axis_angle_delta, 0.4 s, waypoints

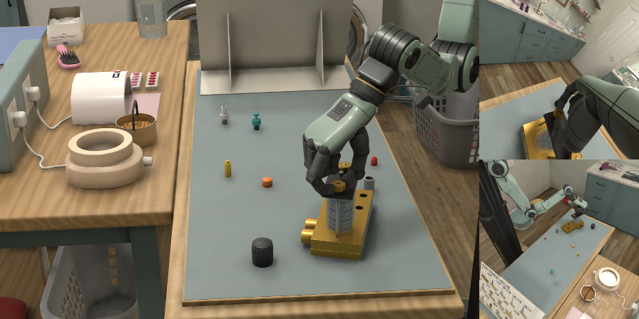R 545 324 143, 1 -2 -100, 99 17 0, 8, tips 20 36 129, 27 74 132, 8 54 84, -14 50 75. Base. Camera 1059 1447 808, -26 -86 -44, -95 31 -3

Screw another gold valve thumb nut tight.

position: 0.0 0.1 -0.1; rotation: -0.76 0.60 -0.26 0.1; gripper: 1.3; thumb: 0.3 -0.3 -0.1; index: -0.3 0.4 -0.1; middle: 0.0 0.0 0.0; ring: 0.0 0.0 0.0
base: 0.0 0.0 0.0
